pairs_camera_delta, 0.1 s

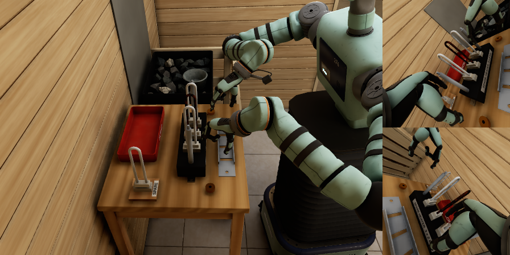R 101 -71 1039, -12 78 62, -92 15 -37, 40, tips 12 4 105, 12 75 105, 6 37 62. L 65 46 872, -16 73 66, 83 46 -31, 40, tips 12 -3 105, 13 -75 106, 6 -36 62. Base. Camera 791, -5 -75 -66

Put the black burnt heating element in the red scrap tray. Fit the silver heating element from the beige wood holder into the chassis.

R: position x=-5 y=-15 z=-28 rotation rx=+8.9 ry=-8.3 rz=-1.2 grip=+1 thumb thumb_x=+0 thumb_y=+0 thumb_z=+0 index index_x=+0 index_y=+0 index_z=+0 middle middle_x=+0 middle_y=+0 middle_z=+0 | L: position x=-31 y=-11 z=-26 rotation rx=-9.5 ry=+1.5 rz=+9.9 grip=-1 thumb thumb_x=+0 thumb_y=+0 thumb_z=+0 index index_x=+1 index_y=+0 index_z=+0 middle middle_x=+0 middle_y=+0 middle_z=+0 | base forward=+0 left=+0 turn_left=+0.0
